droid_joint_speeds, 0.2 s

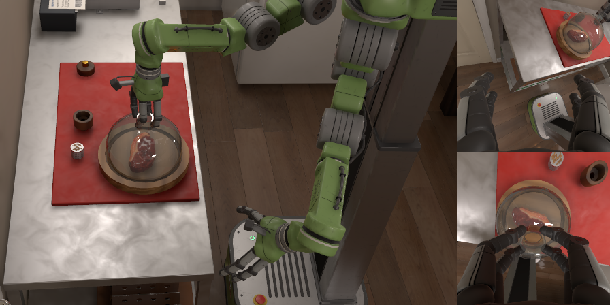R joints -28 9 57 42 48 -133 151, 534 37 175, 5 1 -100, 27 -96 0, 20, tips 20 -19 145, 18 17 145, -18 20 146, -18 -23 146. L joints 72 -36 82 52 101 -145 77, 324 426 169, 52 -44 -73, -30 -90 33, 126, tips 18 74 147, 18 -74 147, -18 -74 147, -18 74 147. Torso joints 802. Base. Camera 545 1321 1414, -13 -68 -72, -99 8 10

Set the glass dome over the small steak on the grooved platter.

[0.00, 0.00, 0.00, 0.00, 0.00, 0.00, 0.00, 0.81, -0.003, -0.014, 0.002, 0.000, 0.010, 0.002, 0.000, 0.007, 0.002, 0.000, -0.008, 0.002, 0.00, 0.00, 0.00, 0.00, 0.00, 0.00, 0.00, 0.00, 0.000, 0.000, 0.000, 0.000, 0.000, 0.000, 0.000, 0.000, 0.000, 0.000, 0.000, 0.000, 0.000, 0.000, 0.000, 0.00]
